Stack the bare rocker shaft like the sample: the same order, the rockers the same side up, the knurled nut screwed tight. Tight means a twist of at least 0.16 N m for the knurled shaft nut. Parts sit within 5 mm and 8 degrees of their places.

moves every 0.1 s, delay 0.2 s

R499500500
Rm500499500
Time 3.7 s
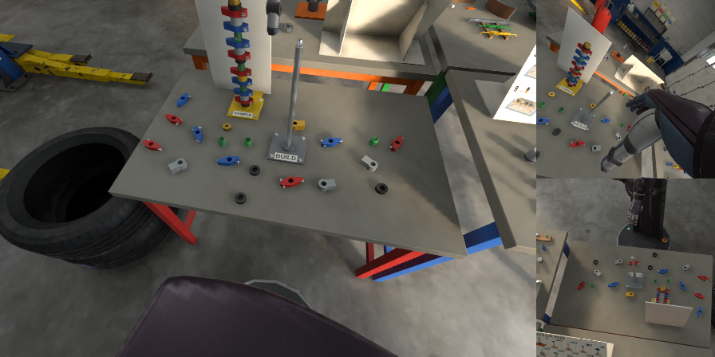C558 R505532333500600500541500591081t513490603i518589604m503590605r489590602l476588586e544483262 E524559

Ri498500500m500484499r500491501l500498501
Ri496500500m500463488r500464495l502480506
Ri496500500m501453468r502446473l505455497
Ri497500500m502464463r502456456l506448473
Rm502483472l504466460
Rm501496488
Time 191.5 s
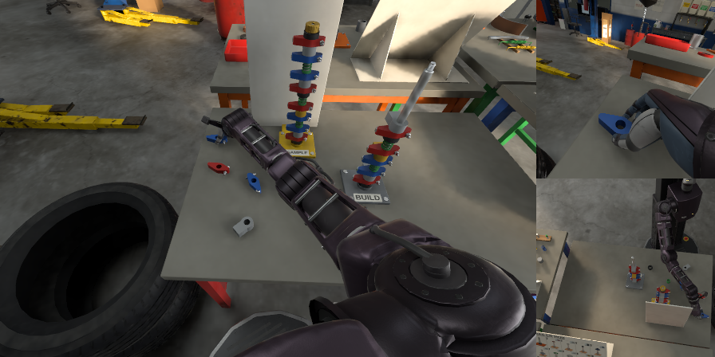C552 R456634401450587504508500600014t513521604i513558605m505536563r492534556l483533550e516594321 E472552

R499496498i503481494m500500497r500500497l500500498
R498492498m500500497l500500498
R499485499r500500498
R499479499500499500500m500500497r500500498l500500498e505493506
R500472499500497500500
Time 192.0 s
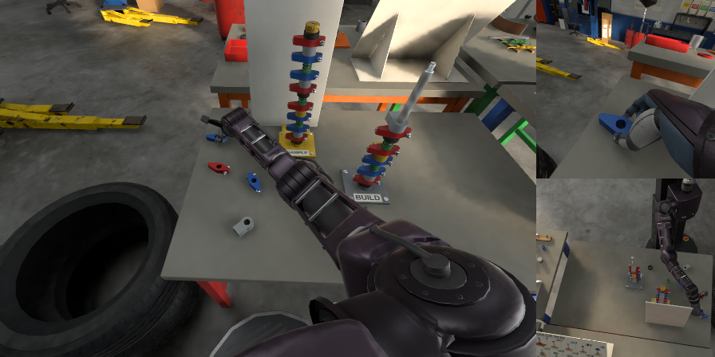C552 R455632401450587504508500600012t512523604i514558605m505537558r492534552l482533547e516594321 E472552

R500467500500494500500m500500497r500500498l500501498
R502457501500489500500
R503448502500485500500
R504442500500483500500m500501498r500501498l500501499
R503441497500483500500
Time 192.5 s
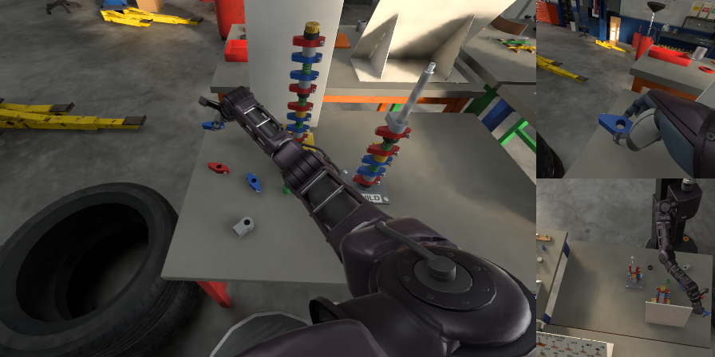C552 R456616401450587499498500600012t512523604i514558605m505537554r492533549l482534544e519590324 E472552

R503440492500485500500
R503442488500488500500
R505443484500491500500t504520494r499501499l500500499e514473511
R508444481500493500500e523469512
R513446479499494500500e530467510
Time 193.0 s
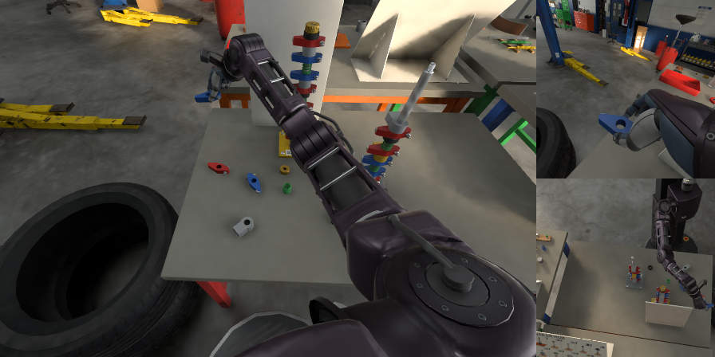C552 R457588398452587487474499597012t512523604i514558605m505538552r492534548l482535543e522577330 E472552

R517448477499495500500e532465508
R519449475499496500500e535465504
R522451474500496500500e536463502
R524453473499496500500e534465499
R525454473499497500500
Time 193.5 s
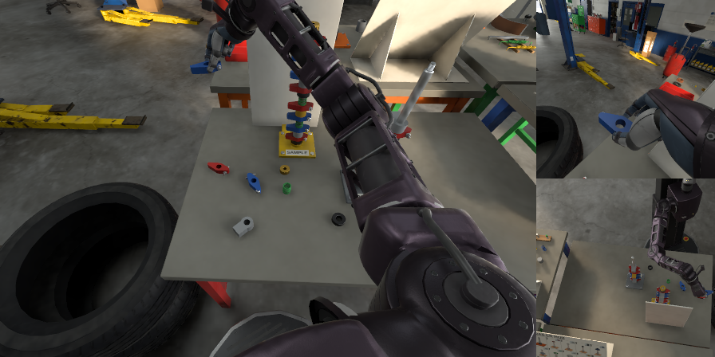C552 R465563388453587483466500594012t514523605i514558605m505538552r491535547l481535542e536562335 E472552

R525455473499497500500e533464492
R526455473500497500500e535459489
R529455473499496500500e534459486
R528457473499495500500e526465486
R522465478499494500500e520473487
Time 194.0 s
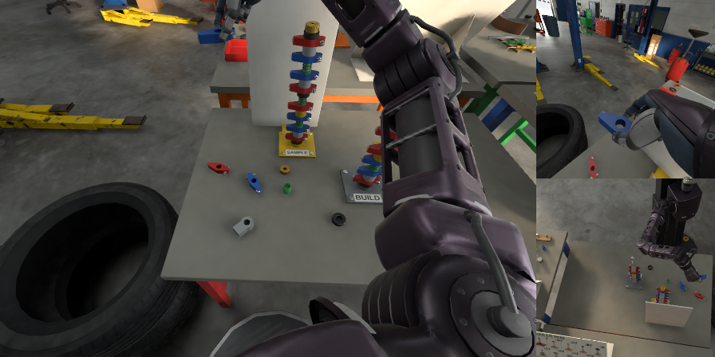C552 R477541375455587481460499592012t514523605i514558605m505538552r491535547l481535542e552544332 E472552

R516475484500495500500e515480489
R508486491500496500500e509489493
hold
hold
hold
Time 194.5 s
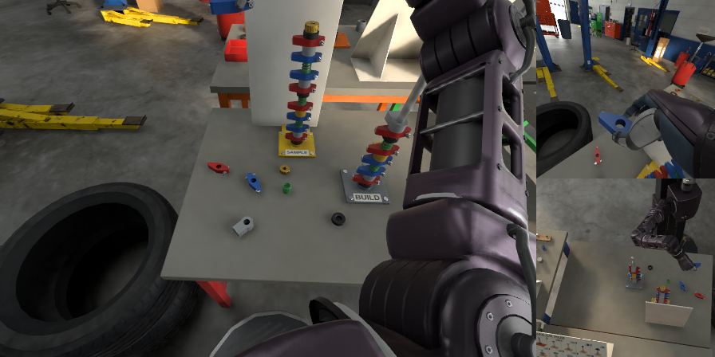C552 R486528368456587477453500588012t514523605i514558605m505538552r491535547l481535542e561532327 E472552

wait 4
R499500498
hold
hold
R499499499
Rt501519493r500501500
B500499497
B499497487
B498495472
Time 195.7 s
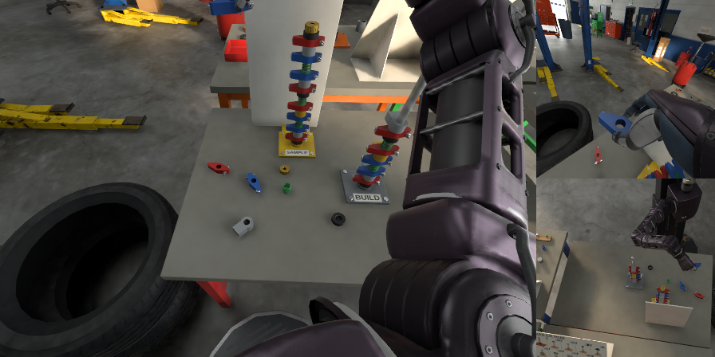C552 R486529368456587477453500588012t514523604i514558605m505538552r491535547l481535542e561532327 E472552

B497492456
B497490444
B496488434
B495486428
B495485423
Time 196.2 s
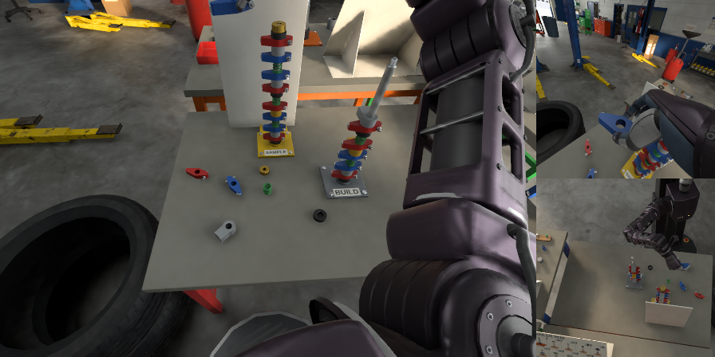C552 R486529368456587477453500588012t513523604i514558605m505538552r491536547l481535542e561532327 E472552

B495486424
B495487426
B496488434
B497489443
B497491454
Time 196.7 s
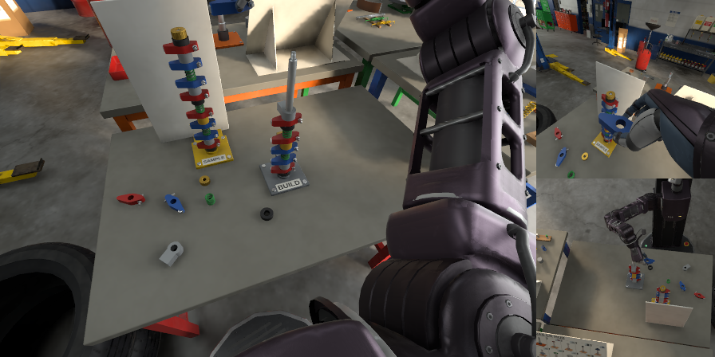C552 R485529368456587476453500588012t513523604i514558605m505538552r491536547l481535542e560532327 E472552

B498494468
B499497484
hold
hold
hold
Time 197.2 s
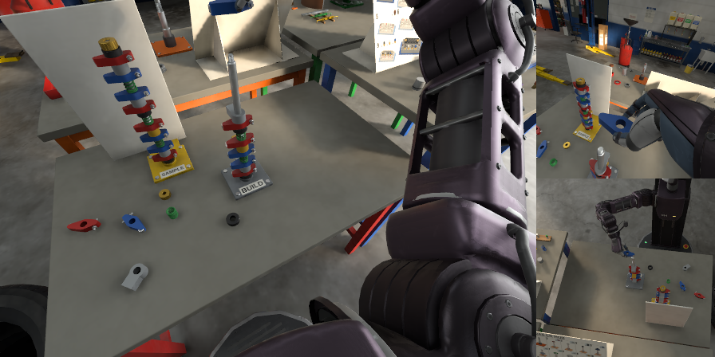C552 R485529368456587477453500588012t513523604i514558605m505538552r491536547l481535542e560532327 E472552

hold
R499511499500502500500e508502497
R498524500500503500500e514504495
R497531499500500500500e516506494
R499528498500497501500e513509496
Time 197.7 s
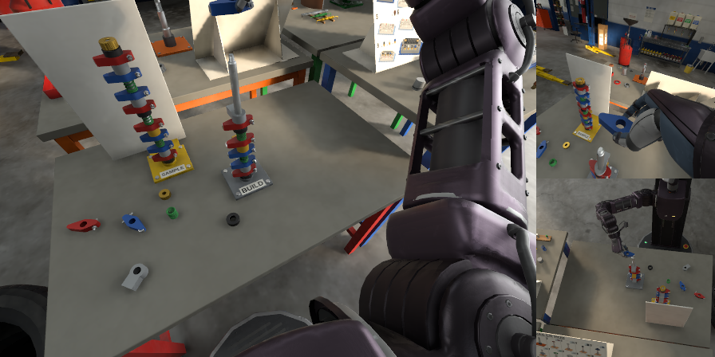C552 R485530368456587477454500589012t513523604i514558605m505538552r491536547l481535542e561532327 E472552

R499518497t503519494
hold
hold
hold
R498500492
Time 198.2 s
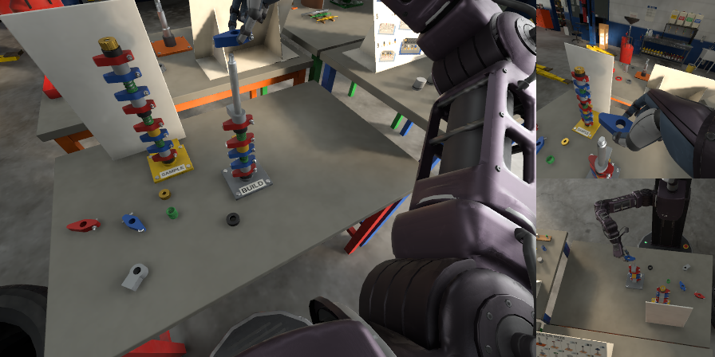C552 R485541367456586476452500588012t513523604i514558605m505538552r491536547l481535542e566535325 E472552

R496501484
R495502480
R495502481
R496502488
R498503494
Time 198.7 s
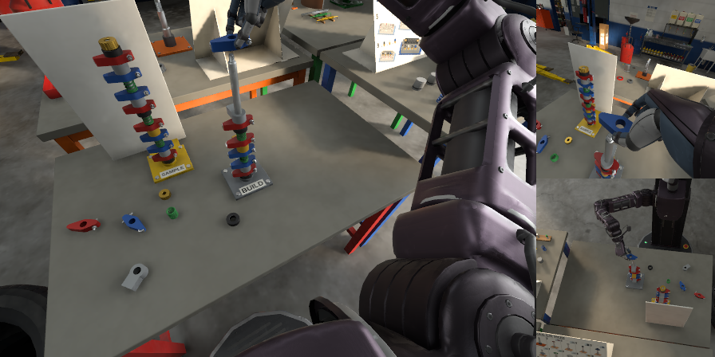C552 R484542363456586476452500588012t514523604i514558605m505538552r491536547l481535542e568535324 E472552

R499506498
R500509499
R500511499
R500512499
R499516499
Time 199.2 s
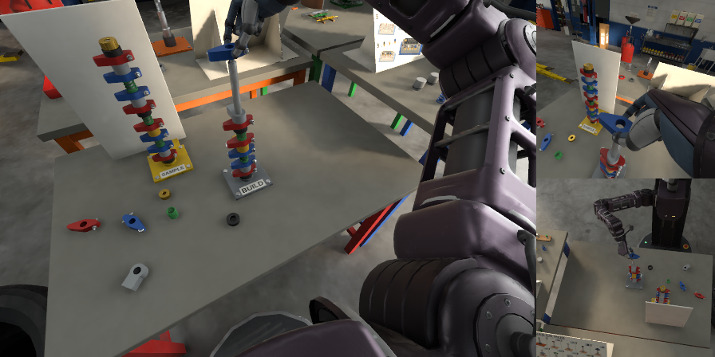C552 R483544360456586476452500588012t514523604i514558605m505538552r491536547l481535542e569536324 E472552

R499522499500501500500
R499530499
R499536499
R500540499
R500539499e508510496
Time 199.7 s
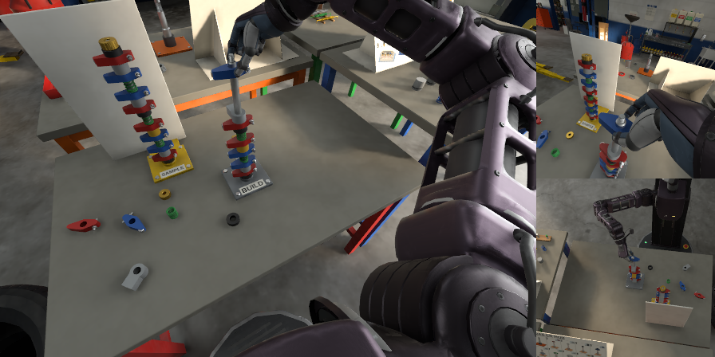C552 R483554360455586477453500588012t514523604i514558605m505538552r491536547l481535542e571540324 E472552

R499533499e506508497
R499524499
R499515499
R500508499
hold
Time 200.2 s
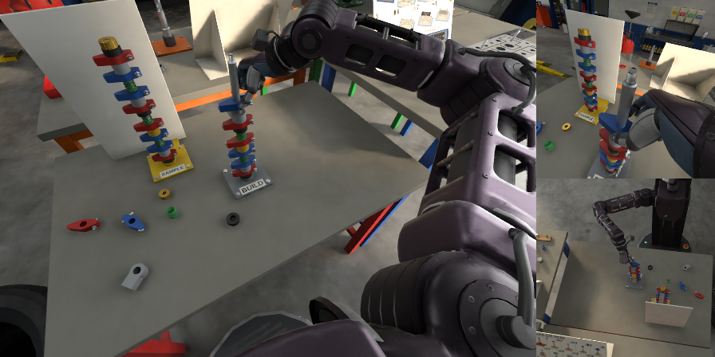C552 R483571360455586477453500588012t514523604i514557605m505538552r491536547l481535542e574546322 E472552

hold
R499499499
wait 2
Rt501510497i501490497
R499498499t500501500i500499500
R499497499t500498500i500502500
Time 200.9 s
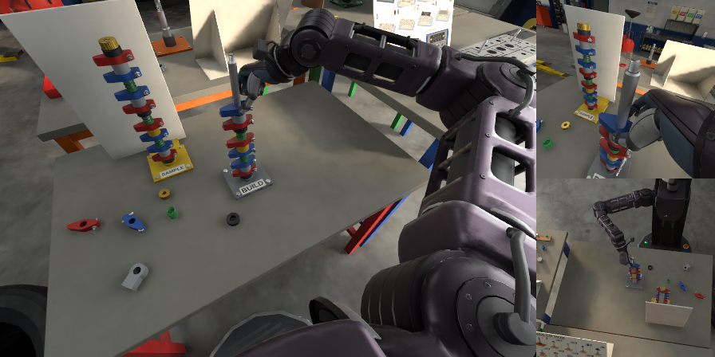C552 R483573360456586477453500588012t514523604i514557605m505538552r491536547l481535542e575547322 E472552

R500495499t500496500i500504500
R502489500t500488500i500511500m500499502r500500501l500500501
R506483502t500488500i500511500m500499506r500497503l501498504
R513477506t499492500i499506500m500498506r500498505l500499503
R520475508m500499506r500499503l501498505
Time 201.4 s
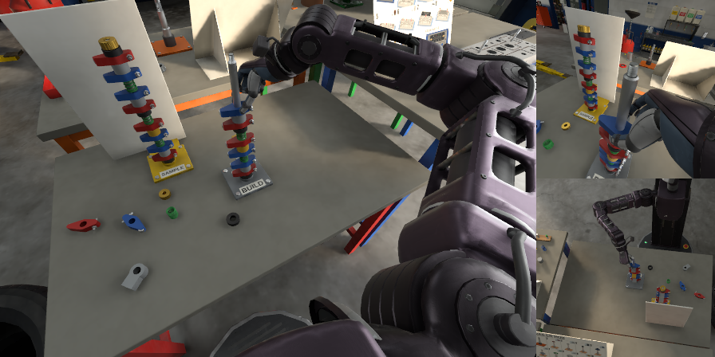C552 R483571360455586477453500588020t513518605i514563605m505537553r491536547l481535543e575546322 E472552

R524479503m500500504r500500502
R525488491m500501503r500500502l501499503
R521499471500499499500m500501502
R514508455r500500502l500500501
R498518449r500500502l500500501
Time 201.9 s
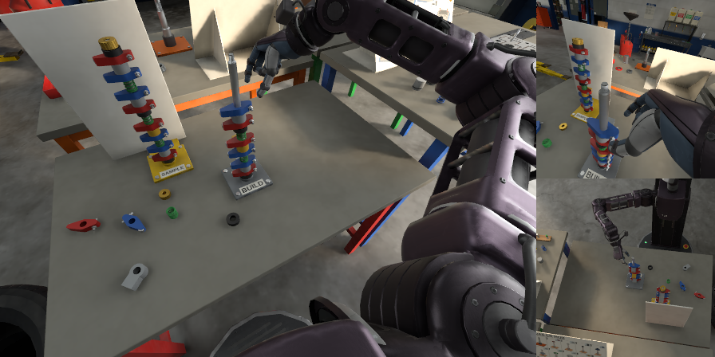C552 R493562362455586477453500588030t513510605i513569605m505536561r491534552l482533548e579545319 E472552

R481525452500498500500
R467531460r500500502
R461533468499498500500e483501516
R457534475
R455535479500498500500
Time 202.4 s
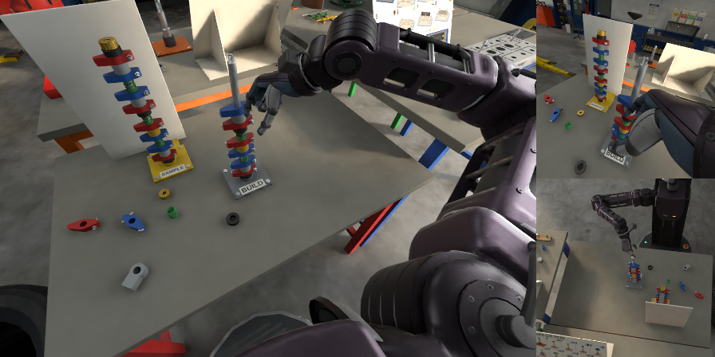C552 R490571341456587477452499588031t513510605i513569605m505537562r491534555l482533550e585547314 E472552

R454537482
R454538486
R455539490
R456540494
R457542498500501500500
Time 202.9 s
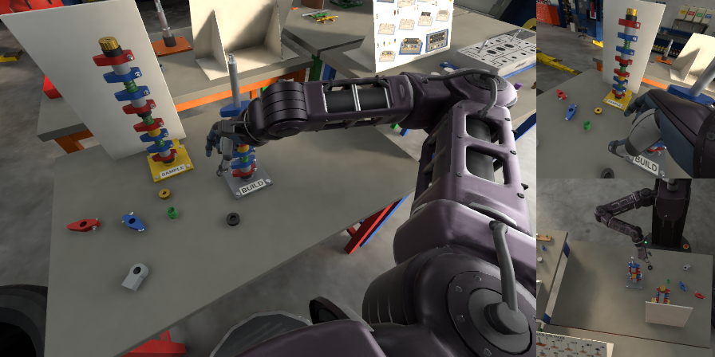C552 R469588331457587475450500586031t513510605i513569605m505537562r491534556l482533550e568551327 E472552

R459544501500502500500e457527510
R463547503
R467547505501502500500
R477542505501502500500
R486533504
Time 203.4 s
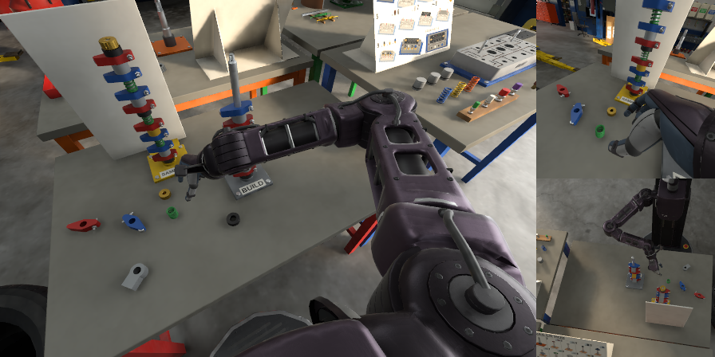C552 R449609330457587475450501587031t513510605i513569605m505537562r491534556l482533550e546564333 E472552

R495518502
R499507501
hold
hold
hold
